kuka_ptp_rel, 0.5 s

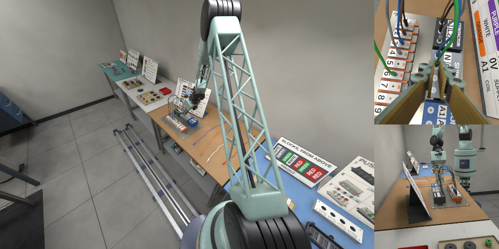R joints 13 53 104 98 16 -129, 941 -117 109, 47 17 -87, 36 -93 1, 8. Torso joints 228. Base. Head -20 44. Camera 57 182 861, 67 -25 -70, -34 -94 0

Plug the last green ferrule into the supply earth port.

PTP_REL {A1 0.02, A2 0.95, A3 -0.15, A4 2.79, A5 0.14, A6 -2.92}
GRIP(0.4)
